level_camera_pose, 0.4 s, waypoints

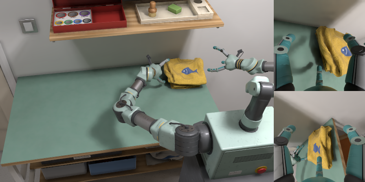R 491 1055 1344, -61 38 70, 19 92 -33, 140, tips 0 -78 147, 68 39 147, -67 39 147. L 151 1111 1317, 40 51 77, 59 -78 21, 141, tips 0 79 147, 68 -39 147, -68 -39 147. Base. Camera 1993, 1 70 71, 100 -1 0
R623764586439538570519592467140t500500500i500500500m500500500 L538778579540551577559422521141t500500500i500500500m500500500 B500500500

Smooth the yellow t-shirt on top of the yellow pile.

Rt500499500i500499500 L540778579540551577559422521141
